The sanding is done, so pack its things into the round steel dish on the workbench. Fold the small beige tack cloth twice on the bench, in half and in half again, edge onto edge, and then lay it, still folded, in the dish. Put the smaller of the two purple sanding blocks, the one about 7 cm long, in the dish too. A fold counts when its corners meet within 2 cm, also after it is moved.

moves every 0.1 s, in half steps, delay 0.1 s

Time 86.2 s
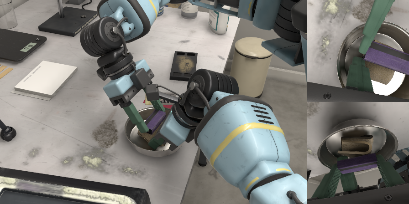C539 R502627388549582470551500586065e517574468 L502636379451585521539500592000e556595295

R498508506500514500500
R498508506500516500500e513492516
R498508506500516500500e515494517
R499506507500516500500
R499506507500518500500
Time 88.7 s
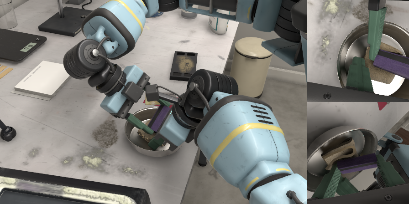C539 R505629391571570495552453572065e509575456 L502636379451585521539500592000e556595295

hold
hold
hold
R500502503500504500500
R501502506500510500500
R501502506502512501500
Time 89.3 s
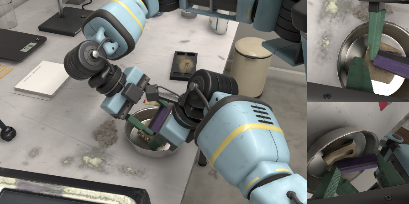C539 R505629392571570494553453571065e509575457 L502636378451585521539500592000e556595295

R501502506502512501500
R501502506500512500500
R502502507500512500500
R502504507501512498500e512494517
R501502506501512498500
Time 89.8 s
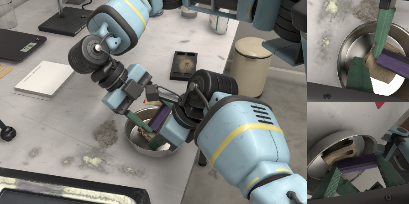C539 R506629393569570486561454565065e512575461 L502636379451585521539500592000e556595295

R499502504
R500504503502502501500
hold
hold
L500486500
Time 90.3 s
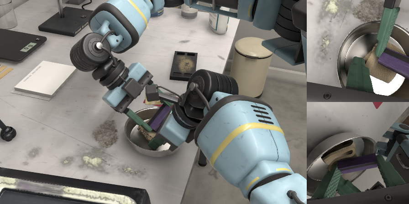C539 R506629394569571483563453562065e513575463 L502636379451585521539500592000e556595295

L504472498
R504502501 L512472501500504500500
R510502500 L519480505500508500500
R511502499 L521490509500510500500
R510500500 L523500510500512500500
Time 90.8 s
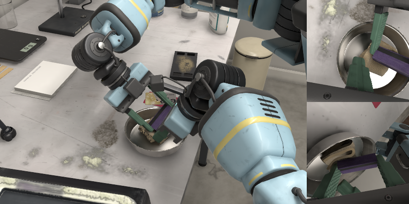C539 R507629393569571483563454562065e514575463 L504630379452585522542500591000e555593294

R507490501 L523506510500512500500
R502482501503498502500 L523504513500512500500
R495482503509494512500 L521504512500512500500
R491488505514492521500 L521504509500512500500e499496494
R488494506516490525500 L512502504
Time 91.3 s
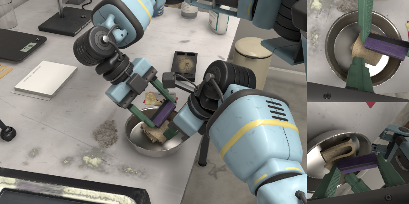C539 R507626394565575488564454562065e514573464 L511631382455585528553500585000e556594292

R487498507517488526500
R487500507519488525500
R488498509517490524500
R487498507516490525500
R489498507515490522500
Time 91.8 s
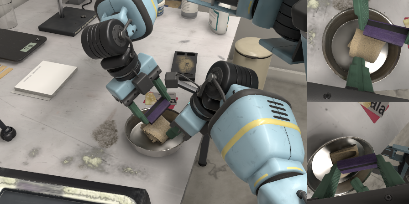C539 R504626396545589507568460561065e512569461 L512631382455585529554500584000e555593292

R495498503510494513500
hold
R500500500
hold
R499500502501500498500
R495498506508498496500
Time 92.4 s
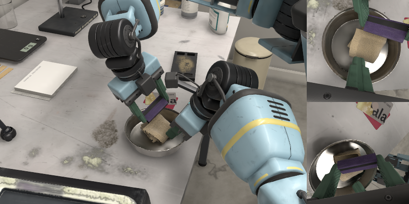C539 R503625397537592514569462561065e511568460 L512631382455585529554500584000e555593292

R491500511516494492500 L498500499
R490506513519494492500e482494468 L491500495502496504500
R491514511516496492500e485496473 L482500494505492509500
R495520506508496496500 L479500494507492511500
R500522503503498500500 L478500493505492509500
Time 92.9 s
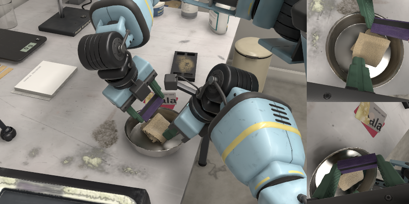C539 R500627399542586528564450558065e508567454 L509631382451582529551500586000e556594291

R502520501 L482504494504492508500
R500514500 L490510497
L494514501502498501500
L494516501
L497516500
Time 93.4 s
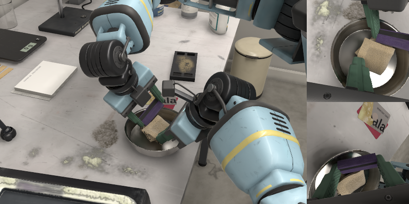C539 R501630400542586528564450558065e508568453 L506633381446579529547500589000e556596290

L499514502
hold
hold
hold
L496502502500506500500
L493502505500510500500
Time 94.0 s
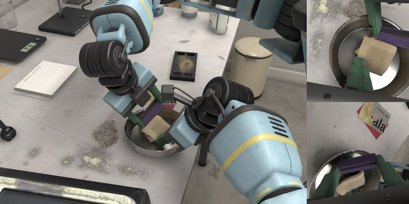C539 R501630400542586528564450558065e508568453 L506635381446579529547500588000e557598291

L492502507500512500500
L494502508500512500500
L494502508500512500500
L492502507500512500500
hold
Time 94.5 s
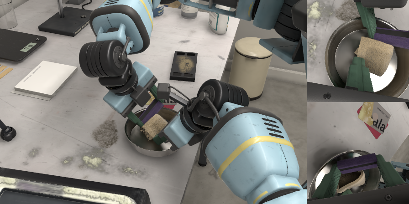C539 R501630400542586528564450558065e508568453 L504635383449579535556500583000e557597290

hold
hold
hold
L500496500
L500490500
L505480497
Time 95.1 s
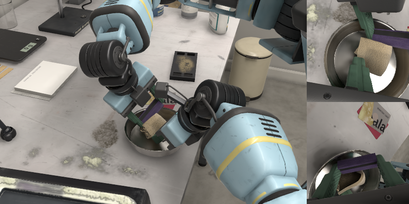C539 R501630400542586528564450558065e508569453 L504635383450579536558500581000e557597290

L511470496e496478489
L512468491
L512470491
L508482496
hold
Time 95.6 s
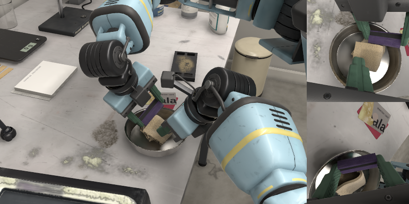C539 R501630400542586528564450558065e508569453 L507627381450579536558500581000e556593288

hold
R498490499 L508488496
R497474500 L519474489
R492454504494496498500 L529456480
R486442504487490494500 L537444466
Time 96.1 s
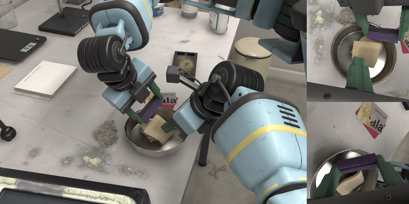C539 R500627400542586528564450559065e508568453 L510623380450579536558500581000e556591286

R478454503481486492500 L540442450
R470474502476482491500 L535448433
R465494503473480492500 L531454422e521474428
R460504502473480492500 L530458420e527474424
R462510500475480493500 L530460417
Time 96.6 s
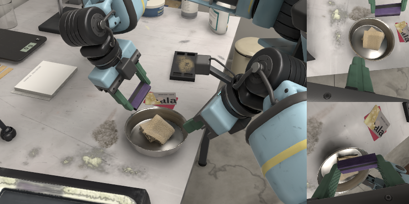C539 R493618401544588517551459576065e510566456 L519610365450578536558500581000e559585271

R462512500475480493500 L530460417
R462512500473480492500 L529460415
R463512501473480489500 L527460417
R463512501475480490500 L528462423
R462514500473480492500 L526464429
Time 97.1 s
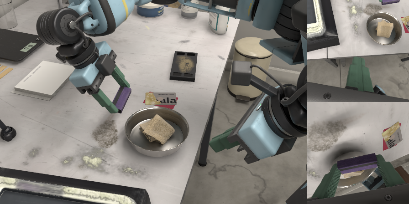C539 R482622401551586503530479593065e508570454 L528597340450578536558500581000e570581251

R463518501473480492500 L518474445
R466526501475482493500 L511482463
R473542502481486495500e490516480 L506492482
R483558502488490496500e492522481 L502498494
R492556501e494522485
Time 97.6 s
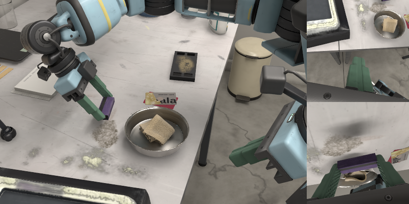C539 R473630401557582493514499599065e505574449 L532592329450579536558500581000e579578241

R497546500
R500532500
R501522498500500500517
R500510500
hold
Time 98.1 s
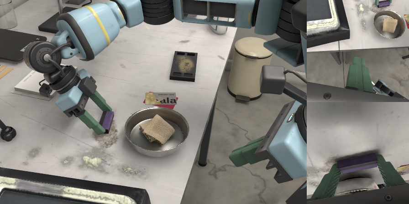C539 R472640401557582493513500599073e504579446 L532592329450579536558500581000e579578241

hold
hold
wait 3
R500482500499498502500
R500462500498494506503
R501442498498488509500
